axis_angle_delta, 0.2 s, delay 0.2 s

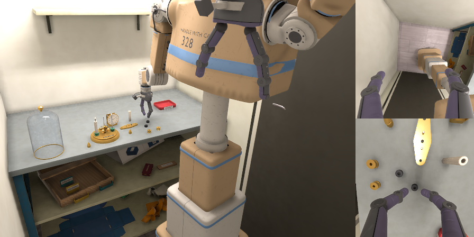R -89 -595 855, 0 0 -100, -3 -100 0, 26, tips 0 -21 146, 0 21 146. L 332 307 1368, 0 0 -100, 0 -100 0, 126, tips 0 75 146, 0 -74 147. Base. Camera 706 600 1507, -59 -68 -43, -76 64 4

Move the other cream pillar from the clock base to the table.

right position: 7.9 0.2 5.7; rotation: 0.80 -0.58 -0.16 0.2; gripper: 2.6; thumb: 0.0 0.0 0.0; index: 0.0 0.0 0.0
left position: 0.0 0.1 0.0; rotation: -0.96 -0.29 0.05 0.1
base: 0.0 0.0 0.0
